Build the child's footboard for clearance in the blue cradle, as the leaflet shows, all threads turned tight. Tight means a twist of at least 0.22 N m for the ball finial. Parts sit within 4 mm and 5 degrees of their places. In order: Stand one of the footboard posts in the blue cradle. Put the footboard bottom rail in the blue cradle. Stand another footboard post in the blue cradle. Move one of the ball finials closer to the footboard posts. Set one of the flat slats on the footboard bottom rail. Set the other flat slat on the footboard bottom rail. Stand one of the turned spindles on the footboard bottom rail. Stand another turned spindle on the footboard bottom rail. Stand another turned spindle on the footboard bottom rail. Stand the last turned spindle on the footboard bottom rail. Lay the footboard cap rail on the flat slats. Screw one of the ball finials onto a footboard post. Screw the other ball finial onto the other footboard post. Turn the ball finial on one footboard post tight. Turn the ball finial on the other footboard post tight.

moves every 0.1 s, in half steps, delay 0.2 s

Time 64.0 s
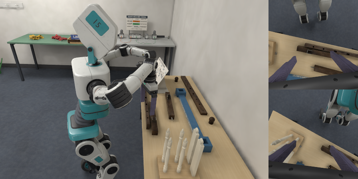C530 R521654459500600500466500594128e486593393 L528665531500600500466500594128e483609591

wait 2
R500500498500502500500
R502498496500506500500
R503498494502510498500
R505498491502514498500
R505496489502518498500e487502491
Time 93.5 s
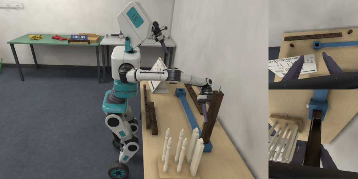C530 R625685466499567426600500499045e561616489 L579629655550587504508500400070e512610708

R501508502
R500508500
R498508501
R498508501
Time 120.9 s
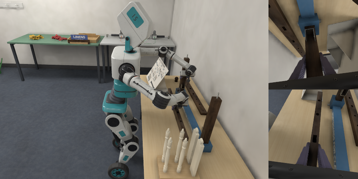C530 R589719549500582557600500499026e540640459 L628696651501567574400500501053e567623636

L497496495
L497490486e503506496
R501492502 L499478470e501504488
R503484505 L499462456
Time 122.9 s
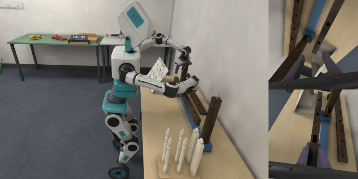C530 R610698571499582558600500502026e557634479 L608668628503589545416526453065e559599654

R506502499 L470470503483478484500
R504502500497500499500 L470468508481478485500
R504500498 L472466511481478485500
R504500498 L474466515484478486500
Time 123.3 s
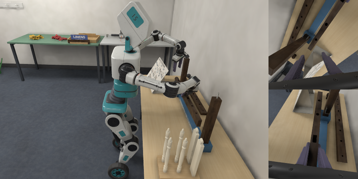C530 R611700571499582558600500502026e558635481 L602661628509594534429530436065e553594665

L474464519484478486500
L474462524483478484500e450488553
L474462528483476484500
L473460531483476484500
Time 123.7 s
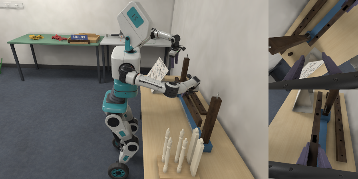C530 R612700571499582557600500502026e558635481 L596653632516596523445528421065e544592677

L474462533484478486500
L475464532484478486500
L477466531486476485500
L477468531486476485500
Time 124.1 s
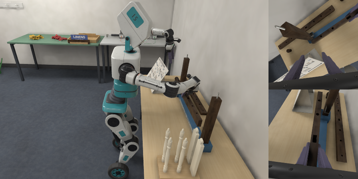C530 R612700571499582557600500502026e558635481 L590645639525596514464522410065e532592690

L477468531486478485500
L475470532486478485500
L475470532486478485500
L477470531486478485500
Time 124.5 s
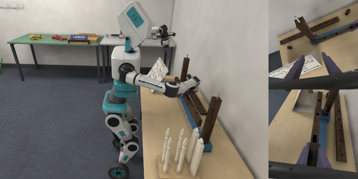C530 R612700571499582557600500502026e558635481 L585638646535593508483515403065e521595699

L478472528486478485500
L478474528489480486500
L483478524490484489500
L489486514495488494500
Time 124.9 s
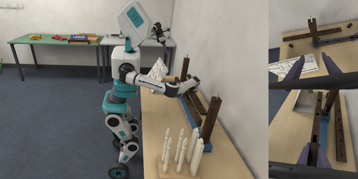C530 R612700571499582557600500502026e558635481 L580631653546589504501504400065e511602706

L495494507498494496500
hold
hold
hold
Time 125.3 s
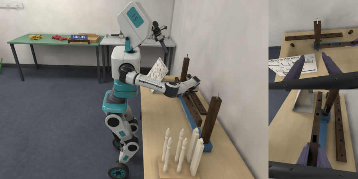C530 R612700571499582557600500502026e558635481 L578629656550586505508500400065e507605708

hold
hold
L500500500
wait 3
R504498498499500498500
R508498498500500496500
R510498497501500493500
R513498498500500491500
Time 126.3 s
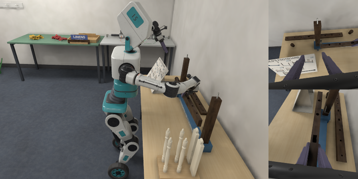C530 R612700571500582557600499502026e558635481 L578629656550587505508501400065e507605708

R513498498500502491500
R513498498498502492500 L500500500
R512496497500500491500
R512496497500498491500
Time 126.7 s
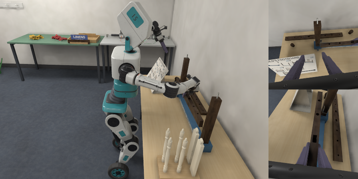C530 R615700571505582558600493502026e558635480 L578629656550587505508501400065e507605708

R513498496499500489500
R512496497499500489500
R512496497499500489500
R512498497499500489500
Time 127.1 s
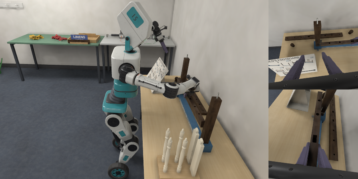C530 R618700570510581558599486502026e557635479 L578629656550586505508501400065e507605708

R513498498499502489500
R513498498500502491500e497494495
R513496498501500493500e499496498
R511498499499500494500e500498500
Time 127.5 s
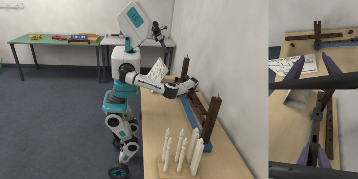C530 R620700570517580558597478501026e556635478 L578629656550587505508501400065e507605708

R512498501499502494500e500496500
R512498501499502494500e500498500
R511496499499502494500e500500500
R511498499499502494500e500500500
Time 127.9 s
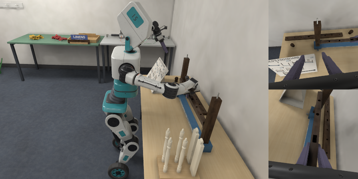C530 R623700570522579558596473500026e556635478 L578629656550587505508501400065e507605708

R513498500499502494500e501498502
R512498501e502498504
R509500500498500496500e501494502
R506502499498502496500
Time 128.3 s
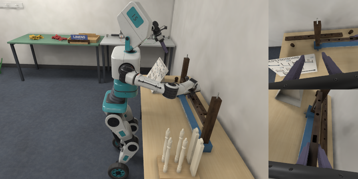C530 R626700570527578557595468499026e556635478 L578629656550586505508501400065e507605708

R502504499
R497508499
R497510499
R499508498
